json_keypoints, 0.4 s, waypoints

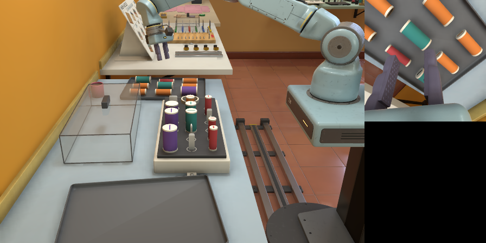R 647 -253 142, -20 23 -95, 61 79 6, 34. Base. Camera 546 1113 514, 1 -90 -43, -100 -1 0
{"arm": {"points": [671.4, -280.7, 256.2, 631.0, -273.8, 140.3, 663.9, -231.6, 143.7]}, "base": [0.0, 0.0, 0.000]}

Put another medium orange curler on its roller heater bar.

{"arm": {"points": [659.0, -251.6, 236.1, 659.7, -276.0, 115.6, 677.9, -225.6, 117.5]}, "base": [0.0, 0.1, 0.000]}
